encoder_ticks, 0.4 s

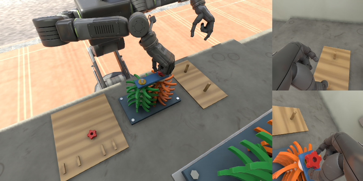R joints 121 13 -96 78 -86 59 -152, 582 66 202, 0 0 -100, 76 65 1, 24, tips 15 19 124, 15 73 126, 6 43 74, -10 41 65, -22 39 59. L joints 136 84 -100 121 77 -75 84, 486 352 234, 29 -41 -87, -81 -58 0, 33, tips 15 -14 124, 15 -80 125, 7 -43 74, -10 -40 66, -21 -39 60. Torso joints 175. Base. Camera 905 -223 626, -54 26 -80, 46 89 -1
3428,2201,957,2939,1066,2725,321,24,15,19,124,15,73,126,6,43,74,-10,41,65,-22,39,59,3597,3000,913,3424,2929,1200,3009,33,15,-14,124,15,-80,125,7,-43,74,-10,-40,66,-21,-39,60,175,0,0,2048

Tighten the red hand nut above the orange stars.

3428,2200,957,2936,1066,2725,321,14,15,25,124,15,64,126,6,43,74,-10,41,66,-21,39,58,3597,3000,913,3424,2928,1200,3009,33,15,-14,124,15,-80,125,7,-43,74,-10,-40,66,-21,-39,60,175,0,0,2048
